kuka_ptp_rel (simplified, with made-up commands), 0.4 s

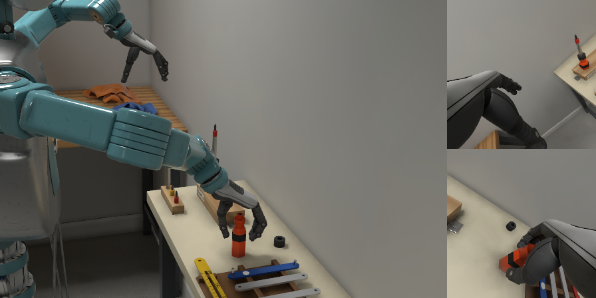R joints 99 53 -118 110 41 -62 95, 524 -283 57, 0 0 -100, 96 -29 0, 43, tips 15 18 124, 21 76 125, 4 76 125. L joints 126 67 -97 135 78 -82 69, 420 246 292, 0 0 -100, -100 0 0, 96, tips 15 12 123, 21 -106 124, 4 -106 125. Torso joints 320. Base. Camera 91 -1351 705, 32 88 -36, 94 -33 3

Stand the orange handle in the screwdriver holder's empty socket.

R: PTP_REL {A1 -0.07, A2 -0.03, A3 0.01, A4 -0.06, A5 -0.05, A6 0.03, A7 0.03}
R: GRIP(31.6)
R: SET_thumb({thumb_x -0.1, thumb_y 5.4, thumb_z 0.0})
R: SET_index({index_x 0.0, index_y -8.9, index_z 0.0})
R: SET_middle({middle_x 0.0, middle_y -6.4, middle_z -0.1})
